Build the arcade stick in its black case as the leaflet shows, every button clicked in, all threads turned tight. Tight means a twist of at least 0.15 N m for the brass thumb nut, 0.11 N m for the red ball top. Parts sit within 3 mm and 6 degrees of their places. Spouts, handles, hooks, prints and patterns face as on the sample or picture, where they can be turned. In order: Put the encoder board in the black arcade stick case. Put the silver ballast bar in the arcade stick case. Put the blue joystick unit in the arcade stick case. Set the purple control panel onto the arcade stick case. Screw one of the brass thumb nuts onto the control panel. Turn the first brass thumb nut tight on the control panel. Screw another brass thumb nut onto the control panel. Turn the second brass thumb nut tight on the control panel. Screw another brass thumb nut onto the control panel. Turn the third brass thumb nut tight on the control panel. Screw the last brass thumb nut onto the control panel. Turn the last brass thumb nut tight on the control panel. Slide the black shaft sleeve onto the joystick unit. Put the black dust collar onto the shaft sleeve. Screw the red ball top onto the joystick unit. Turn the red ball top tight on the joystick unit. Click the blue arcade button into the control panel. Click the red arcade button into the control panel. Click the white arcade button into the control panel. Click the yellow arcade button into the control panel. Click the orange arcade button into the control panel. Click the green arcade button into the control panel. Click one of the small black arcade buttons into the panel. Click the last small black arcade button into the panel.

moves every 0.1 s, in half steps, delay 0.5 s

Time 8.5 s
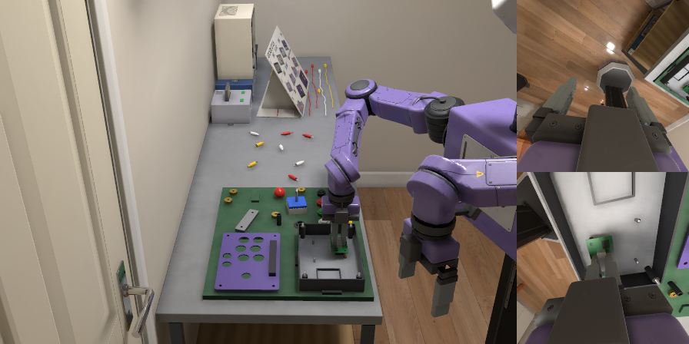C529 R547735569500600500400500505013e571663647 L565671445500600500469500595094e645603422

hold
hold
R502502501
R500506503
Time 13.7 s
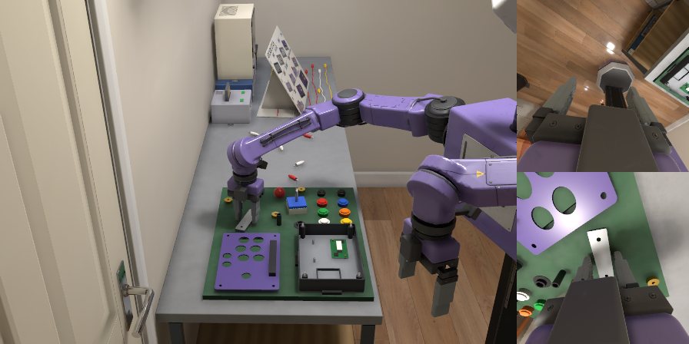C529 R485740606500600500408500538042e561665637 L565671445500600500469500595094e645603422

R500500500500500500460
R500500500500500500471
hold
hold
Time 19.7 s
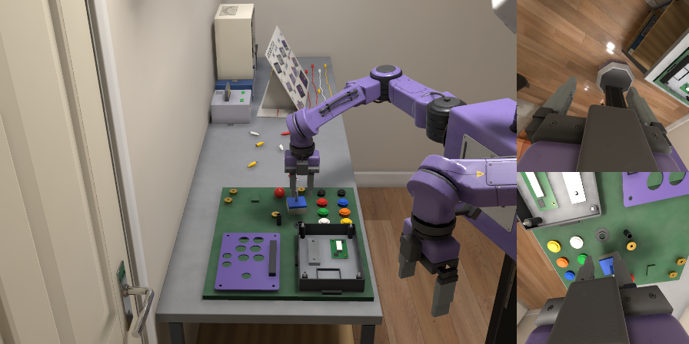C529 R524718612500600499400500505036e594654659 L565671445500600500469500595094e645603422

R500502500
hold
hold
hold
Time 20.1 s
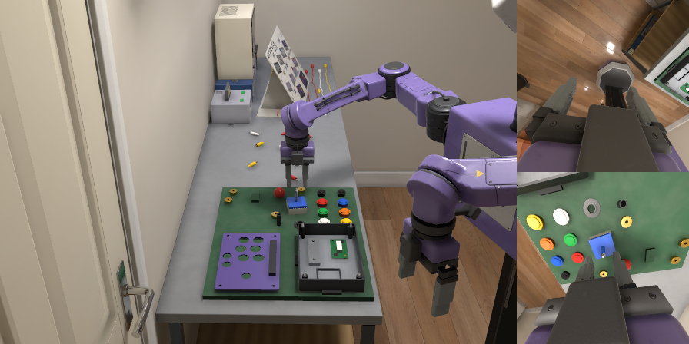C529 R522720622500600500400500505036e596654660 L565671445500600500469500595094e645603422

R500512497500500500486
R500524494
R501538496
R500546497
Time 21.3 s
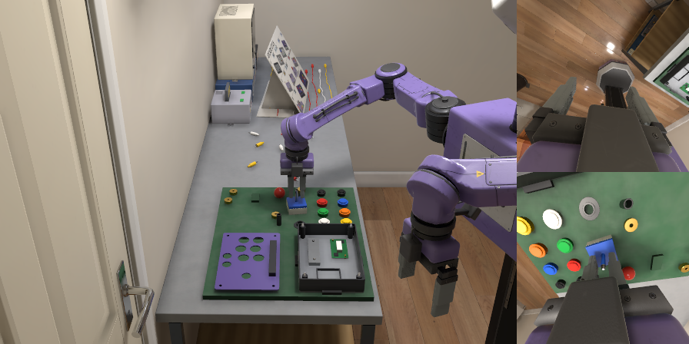C529 R522730621500600500400500505022e594655659 L565671445500600500469500595094e645603422

hold
hold
R500500500500500500478
hold
hold
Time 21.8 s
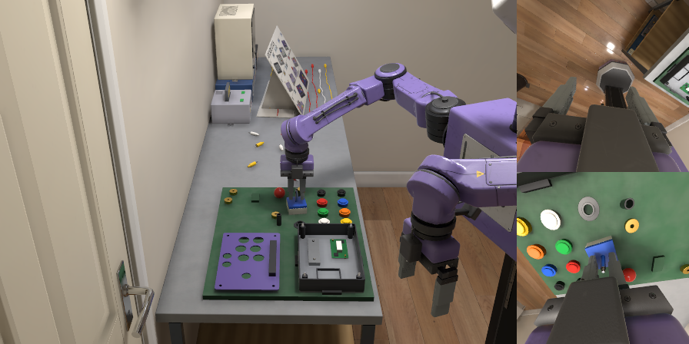C529 R522730621500600500400500504022e594655659 L565671445500600500469500595094e645603422

hold
hold
hold
R501488498
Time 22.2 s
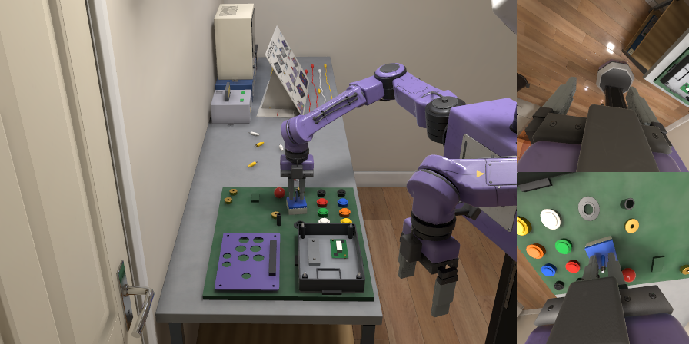C529 R522730621500600500400500504008e594655659 L565671445500600500469500595094e645603422

R501470498
R504446480500502500500
R510428445500504500500
R518424405500506500500
R525434366500506500500
R529454343500508500500
R533470330500508500500
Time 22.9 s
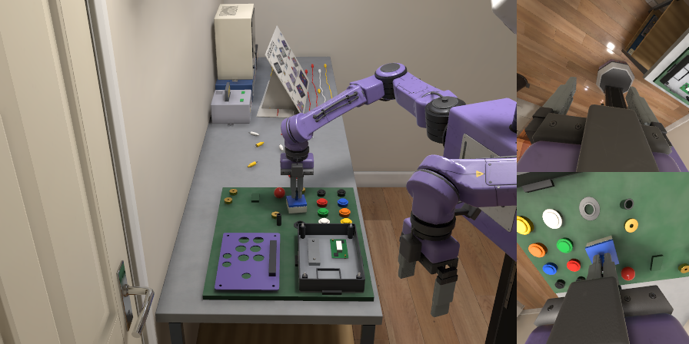C529 R522727621500600500400500504008e595654659 L565671445500600500469500595094e645603422

R534486326500508500500
R535496324500508500500e389520433
R536506323e383528418
R536516323498508499500
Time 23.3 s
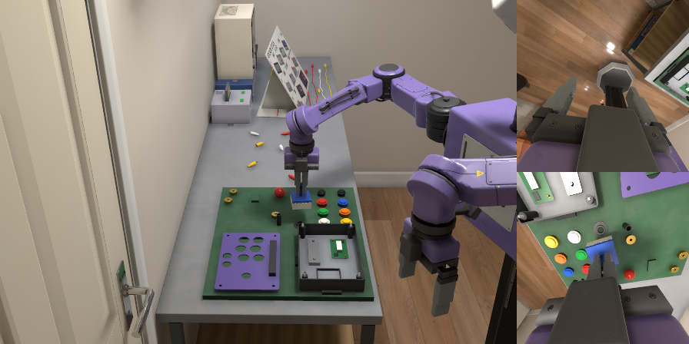C529 R526716603500600500400500508008e589655657 L565671445500600500469500595094e645603422

R534526326497508500500
R531538335497508500500
R528546360497506500500e424528392
R521550399499506502500e450532417
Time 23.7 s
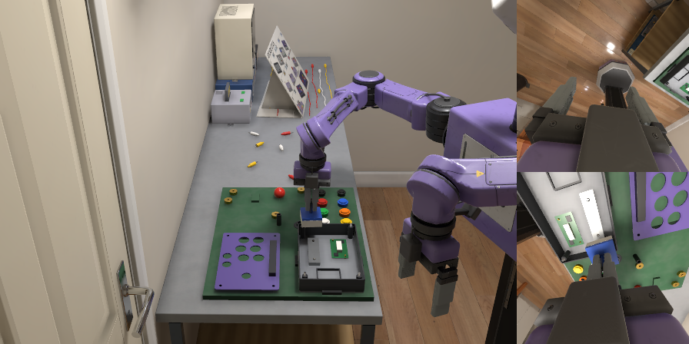C529 R531715575500600501401500512008e571658648 L565671445500600500469500595094e645603422

R514546441
R506534471
R501520490
R500510497
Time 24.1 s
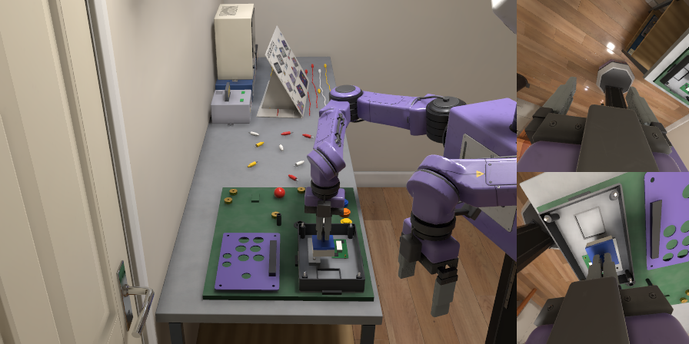C529 R536721546500600501401500516008e554662629 L565671444500600500469500595094e645603422

R500506500
hold
hold
hold
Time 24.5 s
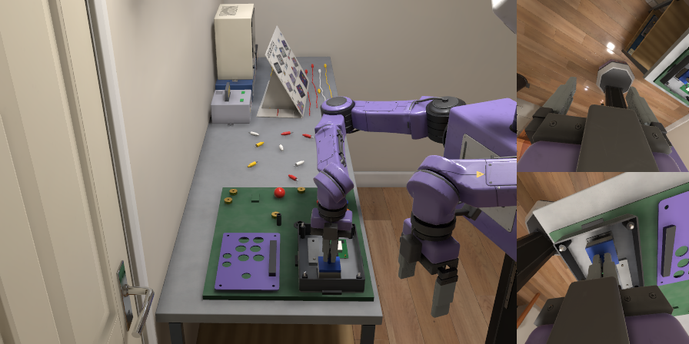C529 R538726540499600500402499518008e551666623 L565671445500600500469500595094e645603422

hold
hold
R502502501
R502506501
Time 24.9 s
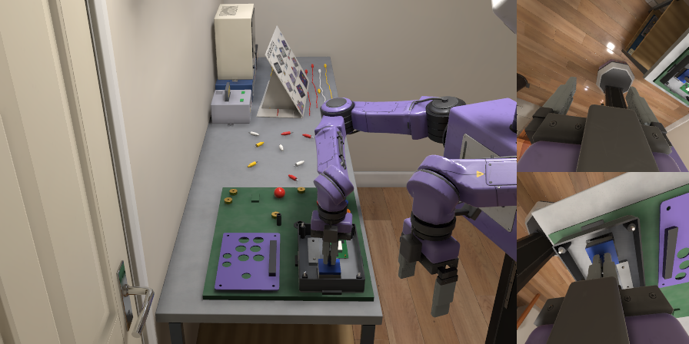C529 R538727540499600500402499518008e551666623 L565671445500600500469500595094e645603422

R502512501
R500514500
R500514500
R500510500
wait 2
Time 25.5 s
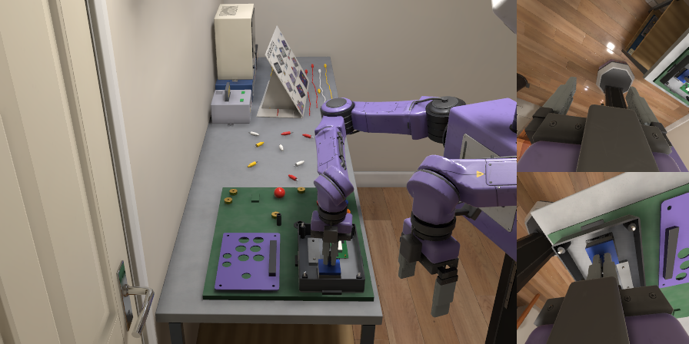C529 R538728540499600500402499518008e551666623 L565671445500600500469500595094e645603422

hold
R500502500500500500522
R500498500
R500482500
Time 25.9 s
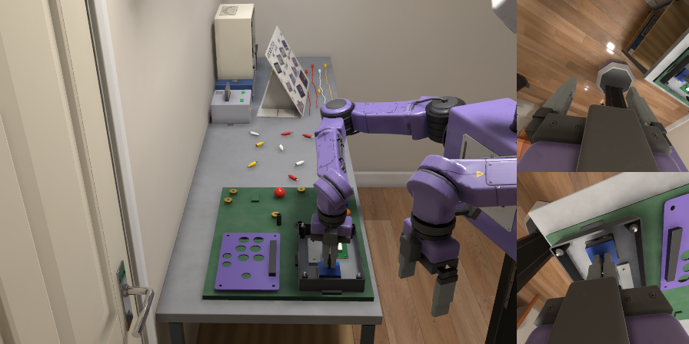C529 R538729540499600500402499518008e551667623 L565671445500600500469500595094e645603422

R499462502
R495444503
R488438508500498500500e501474508
R459452520500494500500e505486512
R426476537500492497500
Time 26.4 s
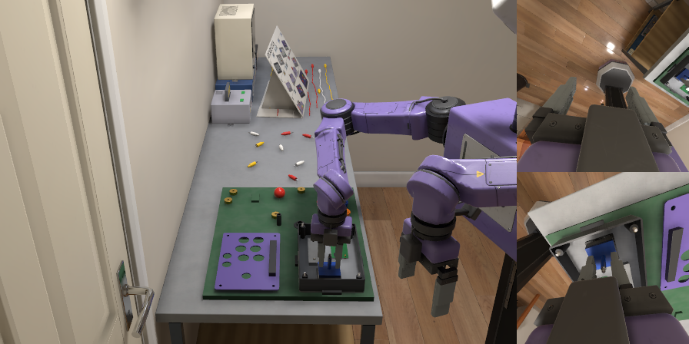C529 R538729540500600500402500518030e551667623 L565671445500600500469500595094e645603422

R393508553500490497500
R373532565500488500500
R366548570500488500500
R373558568502488501500e504530498
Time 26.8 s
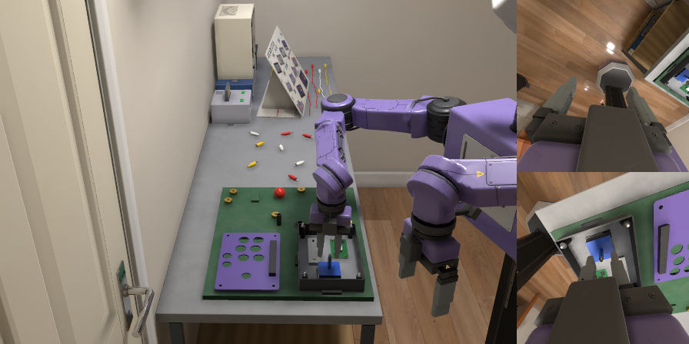C529 R534719542499600500401499516030e551663624 L565671444500600500469500595094e645603422

R399558556502490501500
R429554539500490503500
R459542523
R481528510
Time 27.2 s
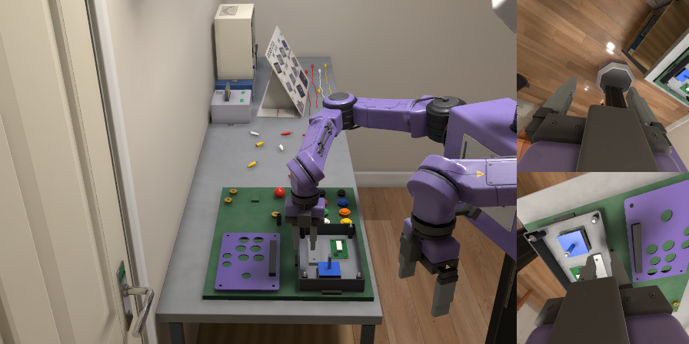C529 R517723550501600500401501510030e553664626 L565671445500600500469500595094e645603422

hold
R497506500500500500500
hold
hold
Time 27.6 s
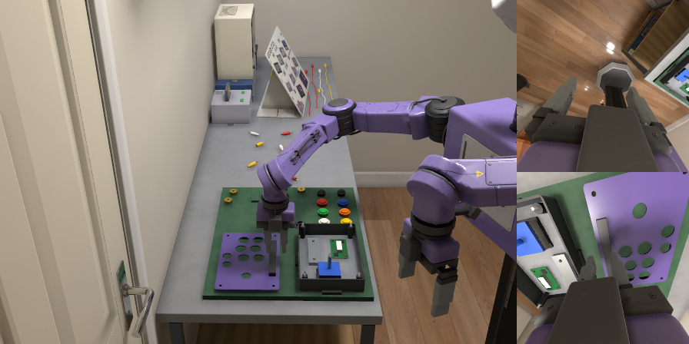C529 R503732558500600500400500505030e553668625 L565671445500600500469500595094e645603422

hold
hold
R501510498
R501520498
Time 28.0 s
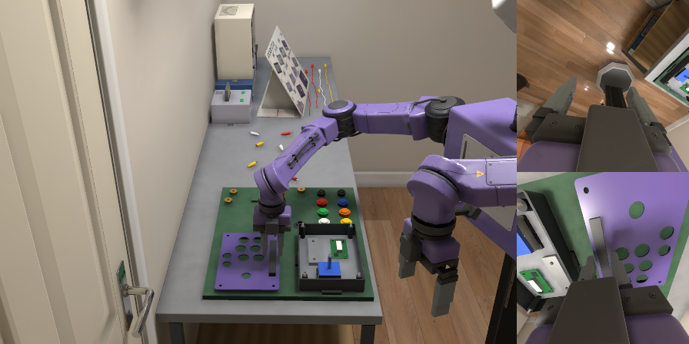C529 R502733558500600500400500505030e553669625 L565671445500600500469500595094e645603422

R501526498
R501524498
R501518498
hold
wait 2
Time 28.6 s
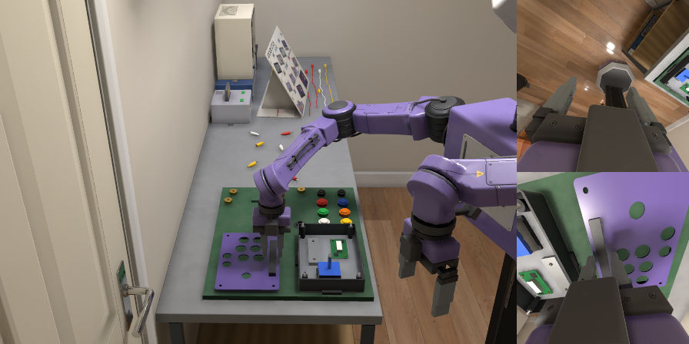C529 R502735558500600500400500505030e553669624 L565671445500600500469500595094e645603422

hold
R499500502500500500470
hold
hold
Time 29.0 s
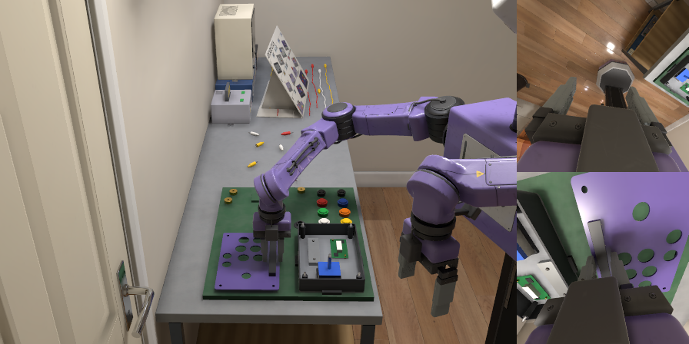C529 R503738558500600500400500505030e553670624 L565671445500600500469500595094e645603422

hold
hold
hold
R503490500
R507474501
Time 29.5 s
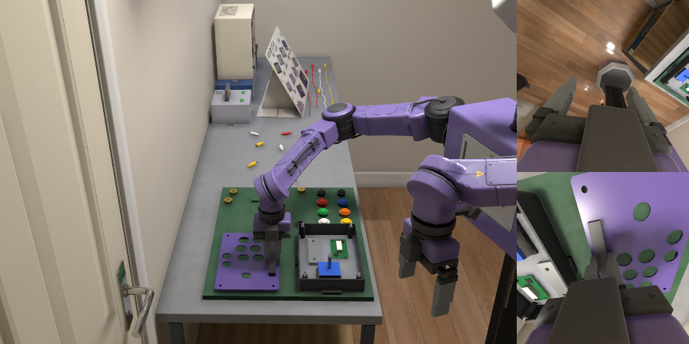C529 R502738558500600500400500505017e553670624 L565671445500600500469500595094e645603422

R525450498e507484519
R557430499e515476534
R592418497e523470546
R622416496e528462550
R643424496e532464551
R654434495e532468546
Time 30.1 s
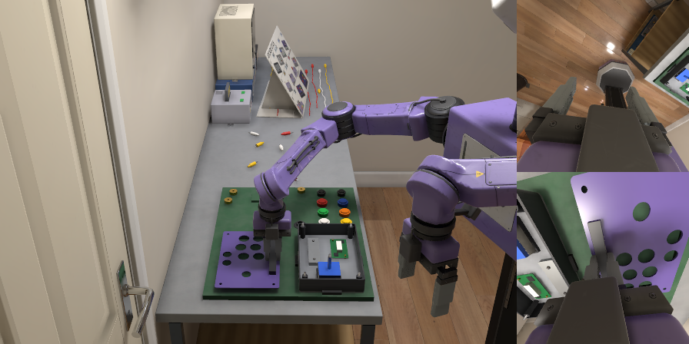C529 R504735558500600500400500505017e553669625 L565671445500600500469500595094e645603422

R661448496e531478540
R663464495
R646490496
R616520497
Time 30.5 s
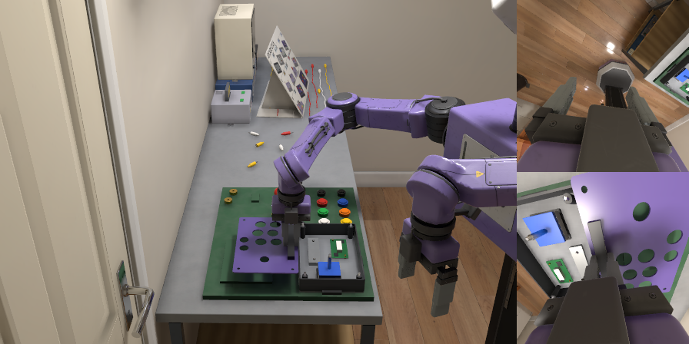C529 R520722557499600500400499505017e557664633 L565671445500600500469500595094e645603422

R578544498
R543556500
R518552500
R507536501
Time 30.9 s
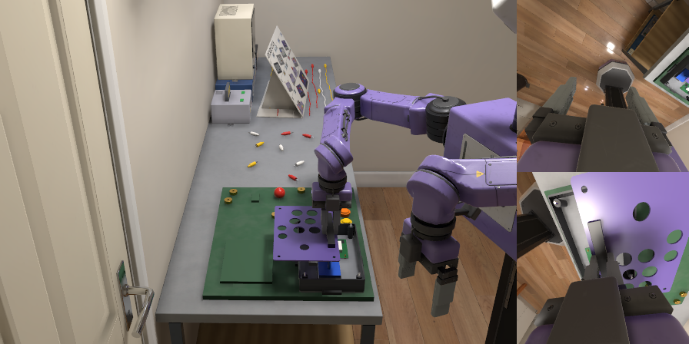C529 R545716557499600500400499505017e562660639 L565671445500600500469500595094e645603422

R503520500
R503510500
hold
R500502500
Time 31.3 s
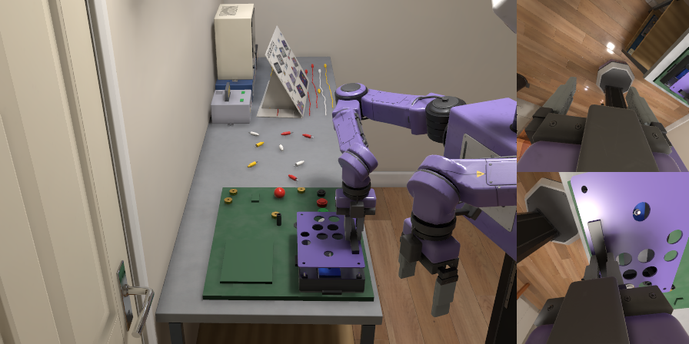C529 R555723556501600500400501505017e563663640 L565671445500600500469500595094e645603422

hold
hold
R500500500
hold
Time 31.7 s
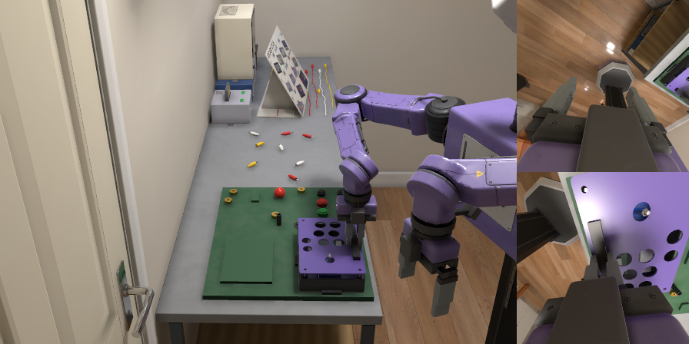C529 R555726556500600500400500505017e563663640 L565671445500600500469500595094e645603422

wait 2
R500500500
R498504499
R498508499
R500512500
R500514500
R500514500
R500514500
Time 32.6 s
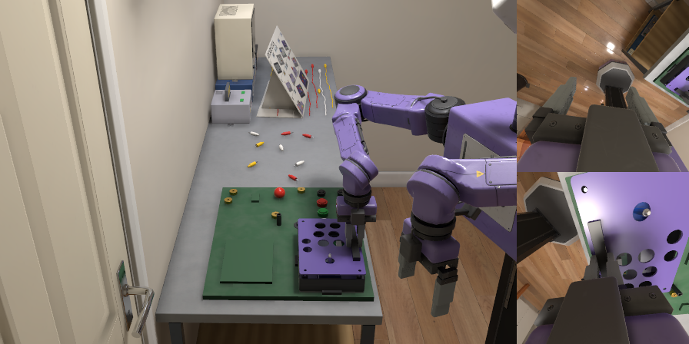C529 R555727556500600500400500505017e563664640 L565671445500600500469500595094e645603422

R500510500
hold
hold
hold
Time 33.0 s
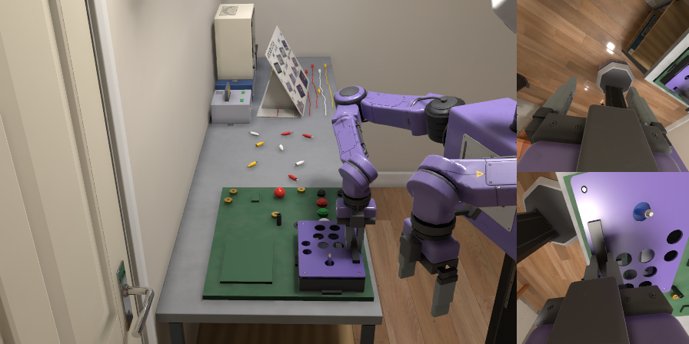C529 R555729556500600500400500505017e563664639 L565671445500600500469500595094e645603422

R500502500500500500518
R500500500
R500486500
R499472504500496500500e505494507
R484464518500486500500e516490519
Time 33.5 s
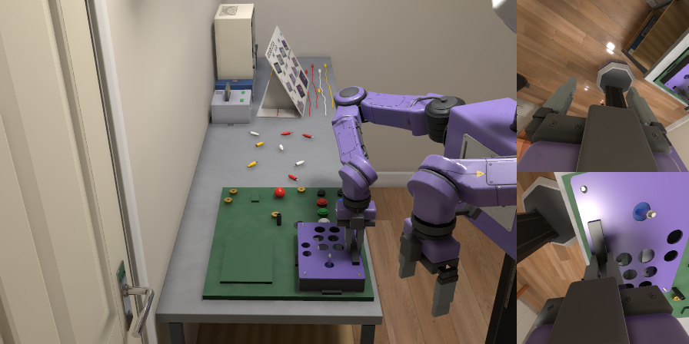C529 R555730556500600500400500505017e563665639 L565671445500600500469500595094e645603422

R466468539500476500500
R437476570500464500500
R414484594500456500500
R397490614500450500500
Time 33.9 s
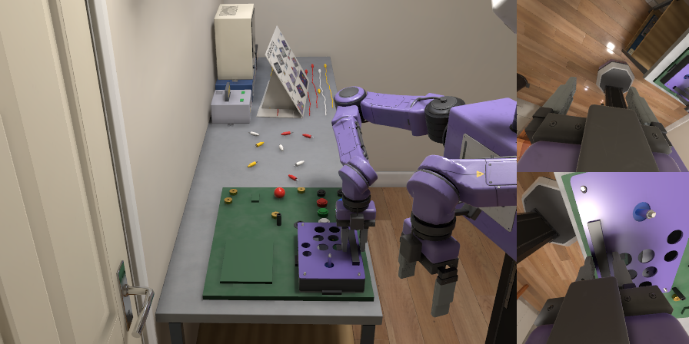C529 R555729556500600500400500505035e563664639 L565671445500600500469500595094e645603422

R387496625502450501500
R385500631502450501500
R384504632502450501500
R384506632500450500500
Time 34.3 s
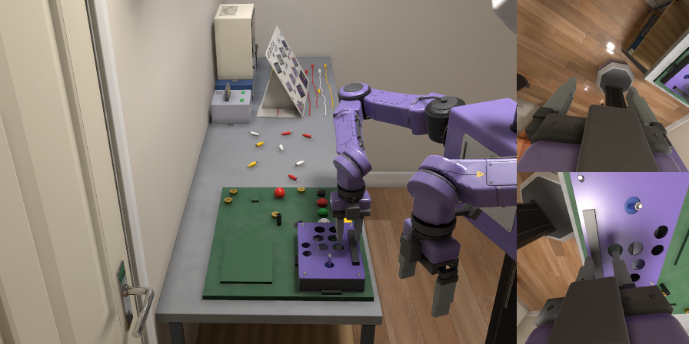C529 R549724563500600500400500491035e569661646 L565671444500600500469500595094e645603422

R385510631500452500500
R382512631500452503500
R384512629500452503500
R384514629500452503500e476514482
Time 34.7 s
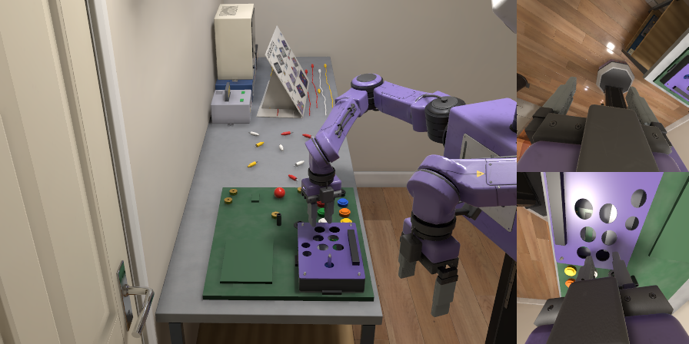C529 R528723585500600500408500461035e578658652 L565671445500600500469500595094e645603422

R384516629502452501500
R384522629502450501500
R385524628502450501500
R389526623502450501500
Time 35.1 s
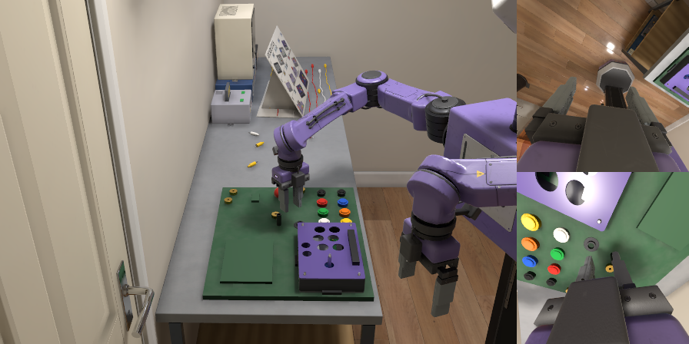C529 R512725604501600500420500440035e578658652 L565671445500600500469500595094e645603422

R395528613502452501500
R416532591502456501500
R437532567503460503500
R463528540503472503500
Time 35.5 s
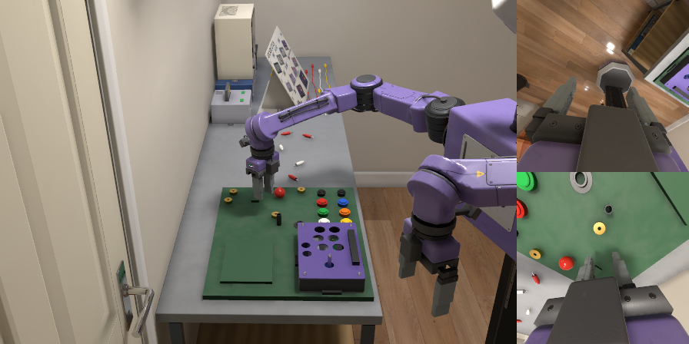C529 R493727625501600499438500421035e571661647 L565671445500600500469500595094e645603422

R482520518
R493514505
hold
hold
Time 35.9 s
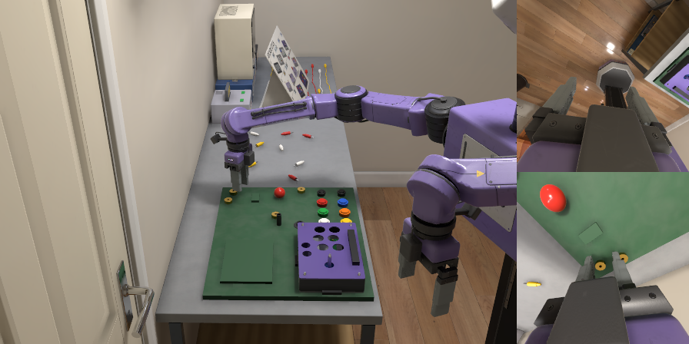C529 R476733644501600499463500407035e558665634 L565671445500600500469500595094e645603422

hold
hold
hold
R500510500
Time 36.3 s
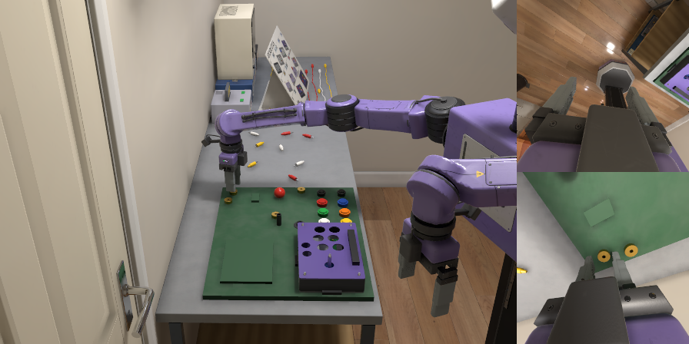C529 R474735646500600500469500405035e555666629 L565671445500600500469500595094e645603422

R500520497
R500528497
R500528497
hold
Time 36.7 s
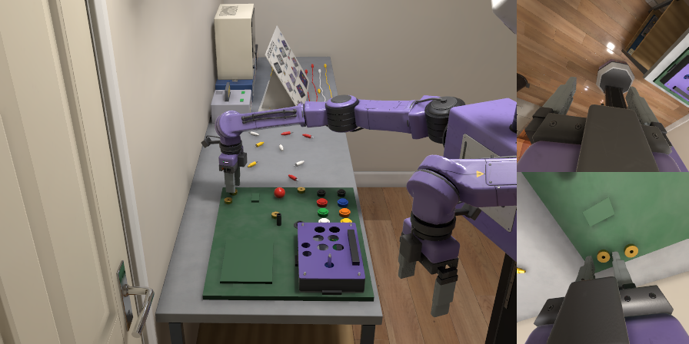C529 R474735646500600500470500405035e555666629 L565671445500600500469500595094e645603422

hold
hold
hold
R500500500500500500465
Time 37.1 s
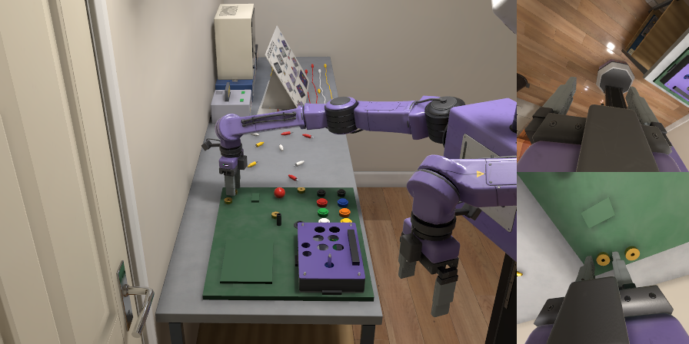C529 R474740646500600500470500405035e554668628 L565671445500600500469500595094e645603422

hold
hold
hold
hold
hold
